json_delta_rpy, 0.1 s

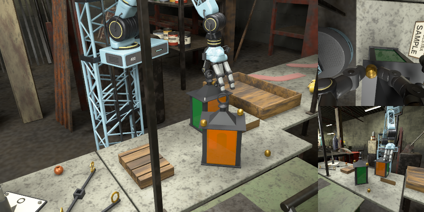R 590 77 977, 0 0 -100, 96 -28 0, 18, tips 0 -21 175, 30 97 176, 0 20 177, -30 100 175. Base. Camera 1318 -1059 1486, -63 65 -42, 74 67 -6

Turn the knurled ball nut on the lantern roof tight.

{"arm": {"grip": 0.02, "thumb": {"thumb_x": 0.0, "thumb_y": -4.0, "thumb_z": 1.0}, "middle": {"middle_x": 0.0, "middle_y": 6.0, "middle_z": 2.0}}}
